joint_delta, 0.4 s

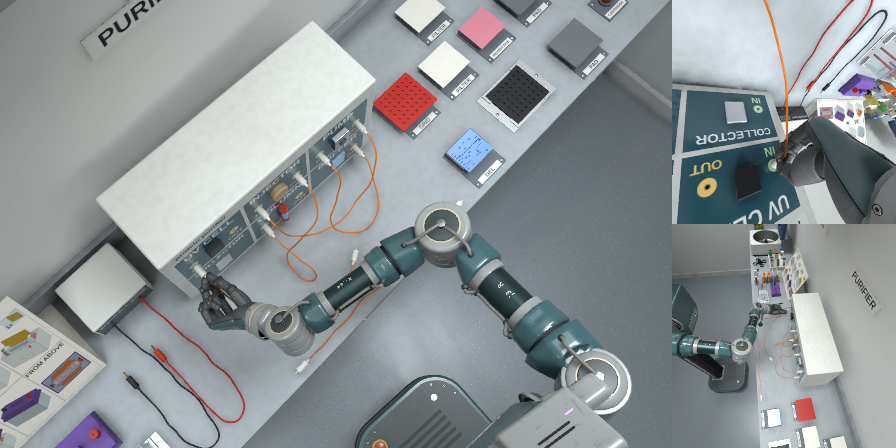R joints 75 7 -97 89 16 -59 -49, 637 171 200, 100 -4 -7, -3 66 -75, 0, tips 11 40 124, 21 54 125, 4 52 124, -10 40 66, -21 39 59. Torso joints 795. Base. Camera 292 161 1483, 20 -19 -96, -66 -76 1

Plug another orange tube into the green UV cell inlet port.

R503495502482509511492500t500500500i500501500m500500499r500500500l500500500 B500500500
